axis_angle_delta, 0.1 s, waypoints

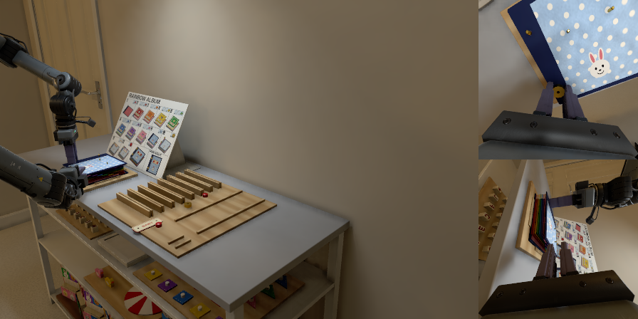R 299 -89 84, 64 77 -5, -1 7 100, 13. L 351 109 69, 1 0 -100, -57 -82 0, 22. Base. Camera -158 -1316 555, 66 67 -34, 71 -70 -1

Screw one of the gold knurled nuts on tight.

right position: -0.1 -0.1 -0.1; rotation: -0.44 0.21 -0.88 0.9
left position: 0.0 0.0 0.0; rotation: 0.01 0.00 -1.00 36.4; gripper: 1.8
base: 0.0 0.0 0.0
